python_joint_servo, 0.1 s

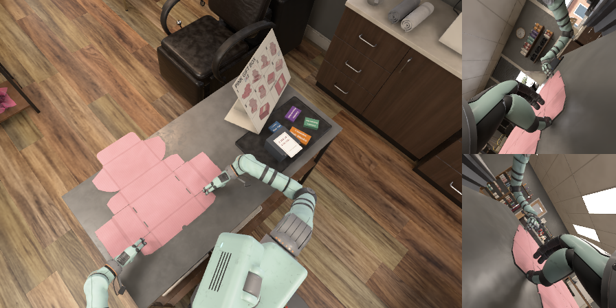R joints 9 48 -4 104 133 -72 -58, 420 -226 22, 24 53 -81, 15 81 57, 24, tips 12 21 104, 18 58 105, 3 58 106. L joints 29 51 -31 99 136 -58 -65, 449 127 22, 15 -56 -81, -2 82 -57, 25, tips 12 -21 104, 18 -58 105, 3 -58 105. Torso joints 237. Base. Camera 78 81 1252, 29 -36 -89, -73 -68 4
right.servo_j([0.150, 0.830, -0.078, 1.818, 2.322, -1.254, -1.018])
right.gripper.move(0.024)
right.move_thumb(0.012, 0.021, 0.104)
right.move_index(0.018, 0.058, 0.105)
right.move_middle(0.003, 0.058, 0.106)
left.servo_j([0.509, 0.890, -0.540, 1.733, 2.369, -1.018, -1.130])
left.gripper.move(0.025)
left.move_thumb(0.012, -0.021, 0.104)
left.move_index(0.018, -0.058, 0.105)
left.move_middle(0.003, -0.058, 0.105)
torso.move(0.237)
base.move(0.000, 0.000, 0.000)

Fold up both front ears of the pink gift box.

right.servo_j([0.160, 0.830, -0.086, 1.833, 2.309, -1.241, -1.000])
right.gripper.move(0.026)
right.move_thumb(0.013, 0.020, 0.104)
right.move_index(0.018, 0.059, 0.106)
left.servo_j([0.516, 0.887, -0.546, 1.745, 2.356, -1.004, -1.114])
left.gripper.move(0.026)
left.move_thumb(0.013, -0.020, 0.105)
